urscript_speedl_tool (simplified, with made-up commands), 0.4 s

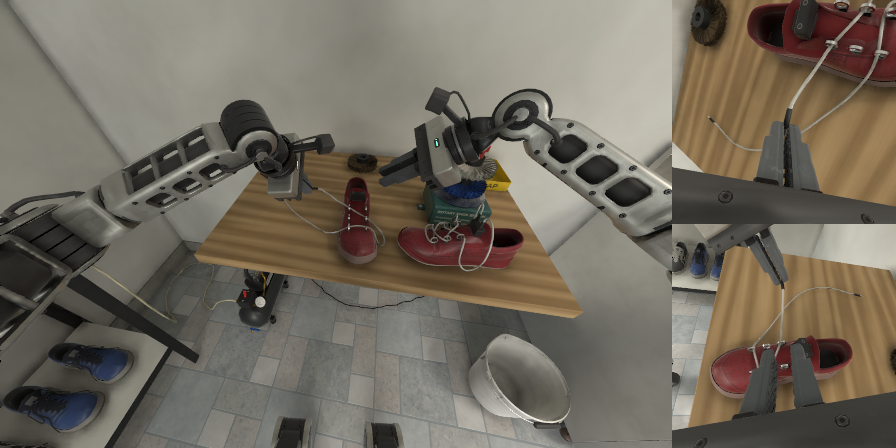R 99 244 378, -73 62 27, 4 -36 93, 15. L -66 295 413, 24 81 53, -4 56 -83, 4. Base. Camera 431, 0 71 71, 100 0 0

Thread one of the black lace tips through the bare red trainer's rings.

right: speedl(in_tool([0.001, -0.001, -0.001, 0.00, 0.00, 0.00]), a=5)
right: rq_move(221)
left: speedl(in_tool([-0.099, -0.111, -0.120, -0.32, -0.10, -0.04]), a=5)
left: rq_move(254)
set_base([0.000, 0.000, 0.000])
